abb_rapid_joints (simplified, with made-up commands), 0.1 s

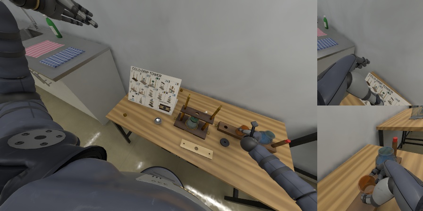R joints 25 49 -56 85 -11 -57 157, 596 -408 793, 70 15 -69, 21 -98 0, 32, tips 15 14 124, 15 78 125, 6 44 73, -10 41 65, -21 39 59. L joints 43 68 14 117 66 -98 85, 479 422 1334, 59 -49 -64, -64 -77 0, 96, tips 15 12 123, 21 -106 124, 4 -106 125, -13 -107 122, -28 -104 102. Torso joints 750. Base. Camera 119 26 1453, 56 21 -80, 35 -94 0
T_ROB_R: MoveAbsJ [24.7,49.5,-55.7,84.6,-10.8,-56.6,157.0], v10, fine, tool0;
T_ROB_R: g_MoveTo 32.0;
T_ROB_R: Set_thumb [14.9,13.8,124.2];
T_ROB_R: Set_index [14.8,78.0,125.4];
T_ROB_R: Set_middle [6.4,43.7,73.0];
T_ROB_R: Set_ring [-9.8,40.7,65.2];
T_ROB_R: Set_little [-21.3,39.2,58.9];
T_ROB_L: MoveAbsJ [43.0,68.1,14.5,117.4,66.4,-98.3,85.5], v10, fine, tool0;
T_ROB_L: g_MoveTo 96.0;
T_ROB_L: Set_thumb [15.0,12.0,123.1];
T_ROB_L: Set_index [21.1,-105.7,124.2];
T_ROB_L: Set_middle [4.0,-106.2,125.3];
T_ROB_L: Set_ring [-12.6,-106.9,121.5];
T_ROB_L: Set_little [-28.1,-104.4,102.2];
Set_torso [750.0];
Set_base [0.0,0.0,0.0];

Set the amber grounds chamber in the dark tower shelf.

T_ROB_R: MoveAbsJ [24.7,49.5,-55.6,84.6,-10.8,-56.6,157.0], v10, fine, tool0;
T_ROB_R: g_MoveTo 16.4;
T_ROB_R: Set_thumb [16.0,34.7,121.4];
T_ROB_R: Set_index [17.0,57.8,121.6];
T_ROB_R: Set_middle [6.4,43.7,70.0];
T_ROB_R: Set_ring [-9.8,40.7,62.2];
T_ROB_R: Set_little [-20.3,39.2,55.9];
Set_base [0.1,0.0,0.0];
